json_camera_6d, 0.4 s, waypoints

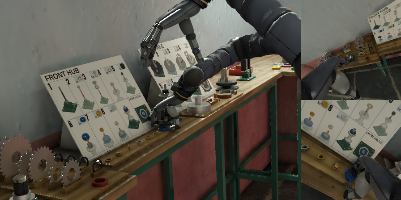R 50 109 1774, 0 99 12, -86 -6 51, 29, tips 16 16 107, 16 78 108, 7 43 74, -10 40 66, -22 39 60. L 53 -93 1141, 7 97 22, 99 -4 -14, 96, tips 15 12 123, 21 -106 124, 4 -106 125, -13 -107 122, -28 -104 102. Base. Camera 1353, -7 -97 -22
{"right": {"position": [0.050, 0.109, 1.774], "rotation": [-0.510, 0.105, -0.854, -0.860, -0.058, 0.507], "gripper": 0.029, "thumb": [0.016, 0.016, 0.107], "index": [0.016, 0.078, 0.108], "middle": [0.007, 0.043, 0.074], "ring": [-0.010, 0.040, 0.066], "little": [-0.022, 0.039, 0.060]}, "left": {"position": [0.053, -0.093, 1.141], "rotation": [0.126, -0.227, 0.966, 0.990, -0.038, -0.138], "gripper": 0.096, "thumb": [0.015, 0.012, 0.123], "index": [0.021, -0.106, 0.124], "middle": [0.004, -0.106, 0.125], "ring": [-0.013, -0.107, 0.122], "little": [-0.028, -0.104, 0.102]}, "base": [0.000, 0.000, 0.000]}

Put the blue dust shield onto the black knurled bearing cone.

{"right": {"position": [0.050, 0.110, 1.774], "rotation": [-0.510, 0.105, -0.854, -0.860, -0.058, 0.507], "gripper": 0.022, "thumb": [0.017, 0.022, 0.106], "index": [0.017, 0.073, 0.108], "middle": [0.007, 0.043, 0.074], "ring": [-0.010, 0.040, 0.066], "little": [-0.021, 0.039, 0.060]}, "left": {"position": [0.052, -0.093, 1.141], "rotation": [0.126, -0.227, 0.966, 0.990, -0.039, -0.138], "gripper": 0.096, "thumb": [0.015, 0.012, 0.123], "index": [0.021, -0.106, 0.124], "middle": [0.004, -0.106, 0.125], "ring": [-0.013, -0.107, 0.122], "little": [-0.028, -0.104, 0.102]}, "base": [0.000, 0.000, 0.000]}
